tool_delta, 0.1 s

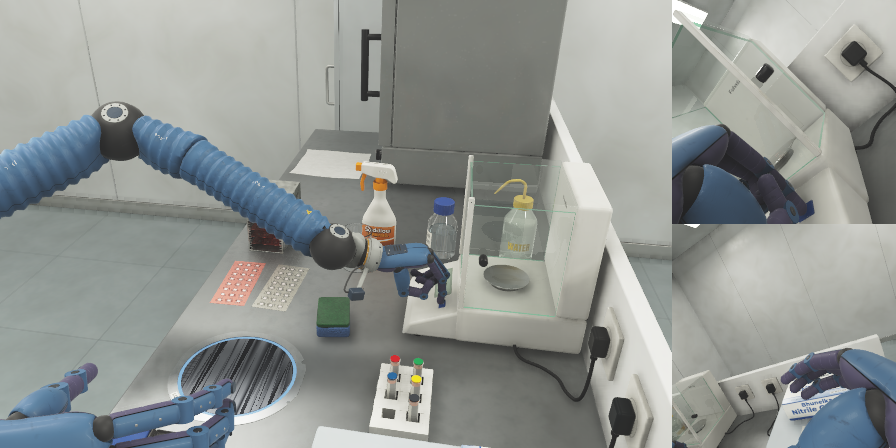R -159 349 380, 35 34 87, 94 -9 -34, 116, tips 15 -27 139, 23 111 142, 6 111 142, -11 111 137. L 193 656 950, 57 82 4, -82 57 -6, 0, tips 22 -47 91, 16 -42 142, 7 -34 80, -8 -32 71. Camera 729, 0 46 89, 100 1 0

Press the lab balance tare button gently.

R500501500500500500500 L497498477500500500500t500500500i499499500m500500500r500500500
